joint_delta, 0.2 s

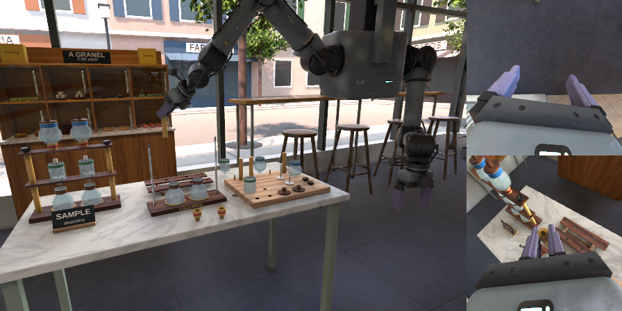R joints -13 135 -69 99 -35 -4 36, 35 -864 1080, -41 -65 -64, -85 53 0, 18. L joints 9 -7 -40 89 0 -101 40, 389 -50 773, 0 0 -100, 0 100 0, 94. Torso joints 429. Base. Camera 1110 -818 1181, -95 20 -25, 21 98 -2

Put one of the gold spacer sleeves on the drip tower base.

R498499494447572506407491 B500500500
